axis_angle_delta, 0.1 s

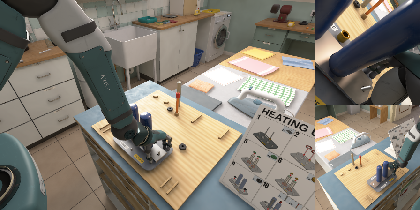R 495 -85 44, 1 -18 -98, 100 3 0, 68, tips 15 5 125, 24 88 126, 7 89 125. Base. Camera 204 -392 592, 55 58 -60, 72 -69 -2

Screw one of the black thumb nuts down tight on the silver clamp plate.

position: 0.4 -0.1 3.3; rotation: 0.81 -0.08 0.59 0.1; gripper: 6.1; thumb: 0.0 0.5 0.0; index: 0.0 -0.5 0.0; middle: 0.0 -0.6 0.0
